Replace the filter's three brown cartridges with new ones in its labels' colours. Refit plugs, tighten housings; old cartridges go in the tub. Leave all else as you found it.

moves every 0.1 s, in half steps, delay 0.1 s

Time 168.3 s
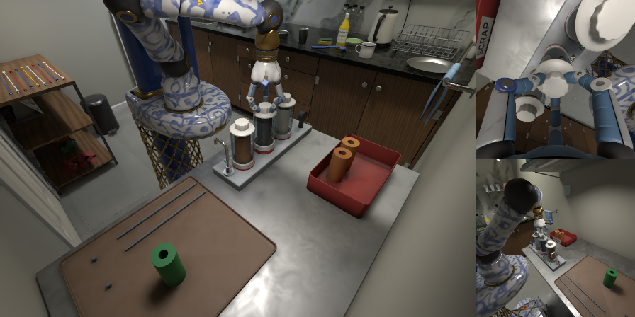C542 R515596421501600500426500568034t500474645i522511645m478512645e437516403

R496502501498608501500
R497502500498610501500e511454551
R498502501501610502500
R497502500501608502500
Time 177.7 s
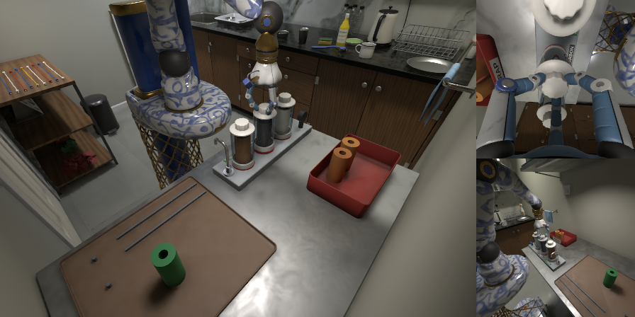C542 R514597421500600501473499596034t500475645i521512645m479514646e446493437

R499498498500602500500
R499498498500602500500
R499498498500600500500m532477475
R499498498500602500500
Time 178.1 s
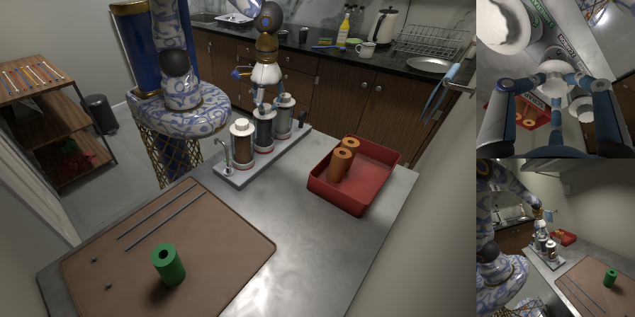C542 R515597421500600500549500587034t500475645i521512645m479514646e448491443

R498498497500602500500
R498498497500602500500
R498498497500602500500
R498498497501602502500
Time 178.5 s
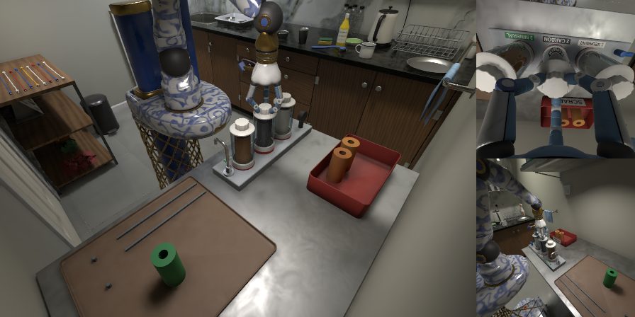C542 R515597421500600500593500537034t500475645i521512645m479514646e450491446

R498498497501602502500
R496498498500602500500
R497496500500602500500i468482477m531476475
R497498500500602500500
